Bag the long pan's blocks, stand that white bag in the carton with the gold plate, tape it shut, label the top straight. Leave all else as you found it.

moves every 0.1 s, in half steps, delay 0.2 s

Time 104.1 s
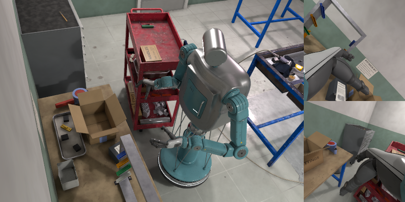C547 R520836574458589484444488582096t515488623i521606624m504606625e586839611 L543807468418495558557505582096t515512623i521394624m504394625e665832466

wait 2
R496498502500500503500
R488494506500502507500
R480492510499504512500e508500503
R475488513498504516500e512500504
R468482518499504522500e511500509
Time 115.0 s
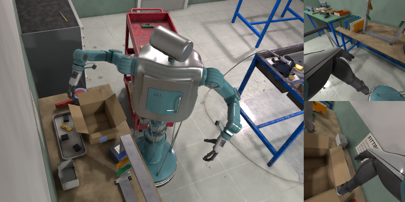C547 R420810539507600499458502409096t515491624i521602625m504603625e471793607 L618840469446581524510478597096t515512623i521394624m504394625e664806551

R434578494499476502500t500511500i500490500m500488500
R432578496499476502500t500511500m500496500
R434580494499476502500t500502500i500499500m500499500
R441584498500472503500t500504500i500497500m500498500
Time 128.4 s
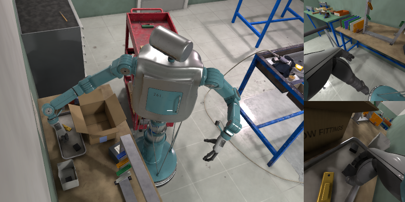C547 R401876502507598516554510417041t515518624i521574626m504574625e435803550 L618840469446581523510478597096t515512623i521394624m504394625e664806551

R500498500t500504500i500494500m500495500
R500486500t500499500i500499500m500495500
R501466496m500495500
R512442481500500503500t500506499i500495499m500500499
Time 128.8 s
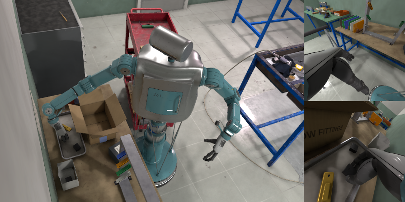C547 R401876502507598516554510416033t515521625i521569626m504568625e436803550 L618840469446581523510478597096t515512623i521394624m504394625e664806551

R526428467499502504500t501514498i499491498m500499499
R539432449488502509500t501519496i499488497m500497498
R544444433477502513500t502518496
R539452426471504515500t502518496i500488497m500495499
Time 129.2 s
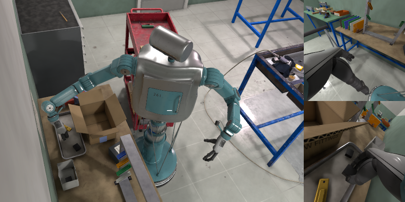C547 R404863497504599515553511416031t515521625i521567626m504567625e436802558 L618840469446581523510478597096t515512623i521394624m504394625e664806551

R530456428467506517500t502517496
R525460428465508516500m501495498
R520462427467508517500
R520460425468510518500
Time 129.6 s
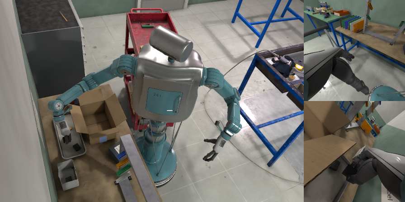C547 R411854482493600496550500413030t515522624i521567626m504567625e440806561 L618840468446581524510478597096t515512623i521394624m504394625e664806551

R520462427473512519500
R519468439489516521500
R521478450507522523500
R522488449517524521500
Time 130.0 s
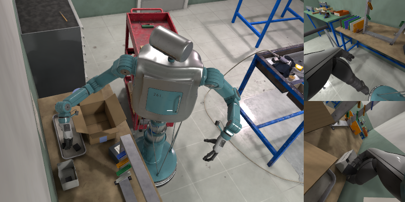C547 R415846466479595475544486411030t515522624i522567626m505567625e446812559 L618840468446581524510478597096t515512623i521394624m504394625e664806551

R521496440519524517500
R523510424516520512500e512512406
R525526411512516507500
R518548418509510502500
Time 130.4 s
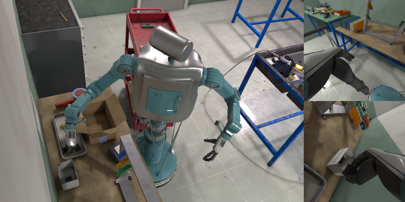C547 R419843455462592489530501404030t515522624i522567626m505567625e446813549 L618840469446581523510478597096t515512623i521394624m504394625e664806551

R504564435507508500500
R487576465
R476582489
R473580502
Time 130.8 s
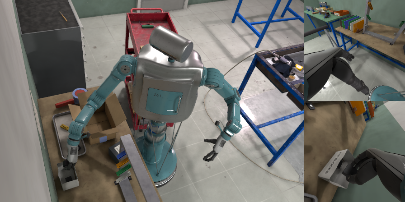C547 R422852438459591500520509403030t515522624i522567626m505567625e451815529 L618840468446581524510478597096t515512623i521394624m504394625e664806551

R475568503
R480550503
R486534502
R493516502
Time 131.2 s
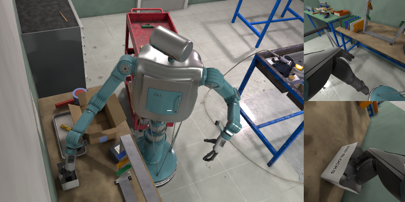C547 R417868437459591501520510402030t515522624i522567626m505567625e453815526 L618840469446581523510478597096t515512623i521394624m504394625e664806551

hold
Rt503517496i499487496
R500500500
Rt502513497i499490497m500496499
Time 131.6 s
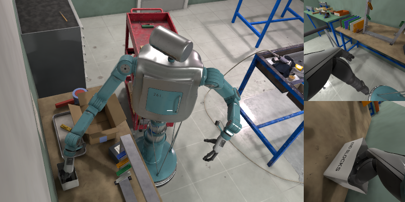C547 R415872437458591500520510402030t515522624i522567626m505567625e453815526 L618840469446581523510478597096t515512623i521394624m504394625e664806551

Rt500505500i500497500m500499500
Rt499500500i500501500m500501500
Rt500499500i500501500m500502500
Rt500499500i500502500m500502500
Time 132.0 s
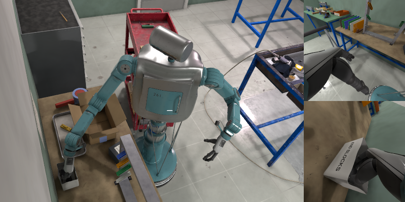C547 R415872437458591500520510402031t515521625i522567626m505567625e453815526 L618840469446581523510478597096t515512623i521394624m504394625e664806551

Rt500498500i500502500m500503500
Rt500496500i500504500m500504500
Rt500499500i500506500m500504500
Ri500504500m500503500
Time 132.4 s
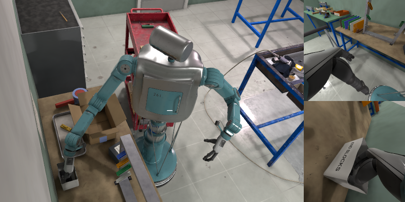C547 R415872437458591500520509402035t515520625i522570626m504570625e453815526 L618840469446581523510478597096t515512623i521394624m504394625e664806551

hold
Ri499500499
hold
R500498500t500501500
R506486499
R510470500
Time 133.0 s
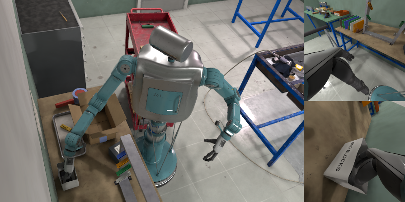C547 R415872437458591500520510402041t515518625i521574625m504574625e453815526 L618840469446581523510478597096t515512623i521394624m504394625e664806551

R517448501
R526430502
R528424509505496494500
R525428519508492486500e482490507
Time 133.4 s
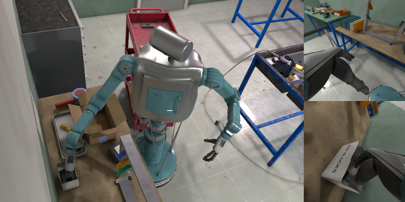C547 R417866437458591500520509402040t515519625i521574625m504574625e452815527 L618840469446581524510478597096t515512623i521394624m504394625e664806551

R517446531511488479500
R511468539513484473500
R503482542515482471500
R500490543516482469500
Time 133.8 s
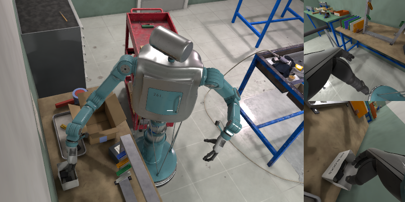C547 R423851441466594503526512404040t515519625i521574625m504574625e449813530 L618841469446581524510478597096t515512623i521394624m504394625e664806551

R499496544516482469500
R499500547515482471500
R498506552515482471500
R496514558515480471500
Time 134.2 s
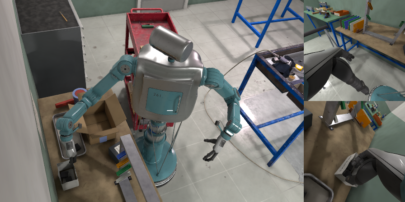C547 R424849452489599511544515411040t515519625i521574625m504574625e442808531 L618840468446581523510478597096t515512623i521394624m504394625e664806551

R492528570514478475500
R489540580511478479500
R488546584510478480500
R488546579508480483500
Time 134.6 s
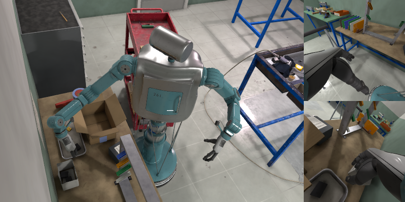C547 R424852464504598520558514419040t515519625i521574625m504574625e440806533 L618840468446581523510478597096t515512623i521394624m504394625e664806551

R491538558506484489500
R494524538505490494500
R497510518
hold
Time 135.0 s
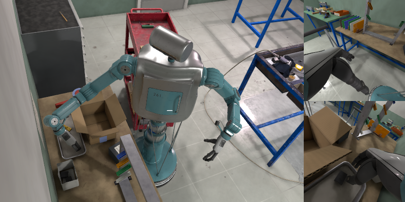C547 R422861480513596526570510429040t515519625i521574625m504574625e438806537 L618840469446581523510478597096t515512623i521394624m504394625e664806551

hold
hold
Rt500495500i500505500m500506500
Rt500490500i500509500m500510500
hold
